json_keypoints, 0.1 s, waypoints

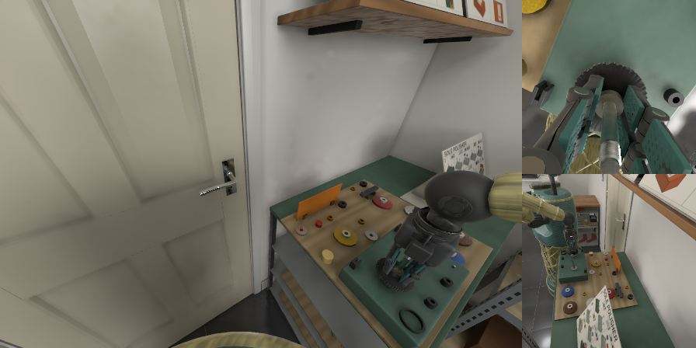R 495 -116 136, 0 0 -100, -27 -96 0, 24. Camera 125 47 561, 70 45 -56, 54 -84 0
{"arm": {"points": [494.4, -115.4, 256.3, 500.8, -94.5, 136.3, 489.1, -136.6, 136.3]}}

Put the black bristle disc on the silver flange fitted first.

{"arm": {"points": [494.1, -115.9, 232.4, 497.6, -105.7, 112.4, 492.1, -125.7, 112.4]}}
